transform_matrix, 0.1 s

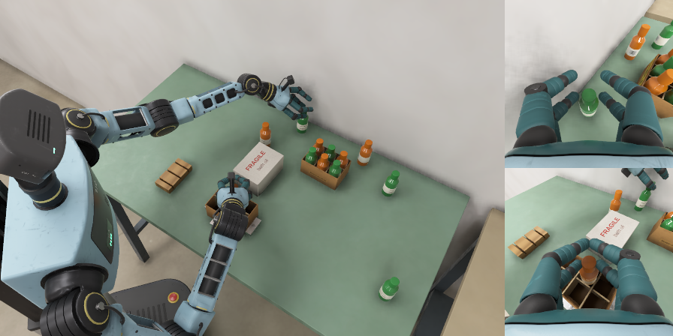R 450 121 146, 22 84 -50, 97 -25 0, 0, tips 19 -6 131, 19 8 130, -19 18 131, -19 -17 131. L 765 376 119, 84 -22 -50, -25 -97 0, 31, tips 19 23 131, 19 -24 131, -19 -23 131, -19 23 131. Base. Camera 342 -533 1141, 14 57 -81, 96 -27 -2
right matrix: 0.121 0.969 0.217 0.450 0.482 -0.249 0.840 0.121 0.868 0.002 -0.497 0.146; gripper: 0.000; thumb: 0.019 -0.006 0.131; index: 0.019 0.008 0.130; middle: -0.019 0.018 0.131; ring: -0.019 -0.017 0.131
left matrix: 0.485 -0.252 0.837 0.765 -0.127 -0.968 -0.218 0.376 0.865 0.000 -0.501 0.119; gripper: 0.031; thumb: 0.019 0.023 0.131; index: 0.019 -0.024 0.131; middle: -0.019 -0.023 0.131; ring: -0.019 0.023 0.131
base: 0.000 0.000 0.000

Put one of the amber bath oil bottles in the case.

right matrix: 0.121 0.968 0.218 0.450 0.483 -0.249 0.840 0.120 0.867 0.004 -0.498 0.125; thumb: 0.019 -0.003 0.130; index: 0.019 0.004 0.128; middle: -0.019 0.012 0.130; ring: -0.019 -0.011 0.129
